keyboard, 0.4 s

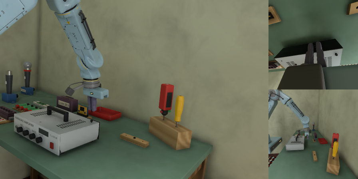R -150 245 864, 8 99 11, 82 0 -58, 8. Base. Camera 352, 2 18 98, 100 -10 0

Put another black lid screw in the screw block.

> d82 f21 s19 x3
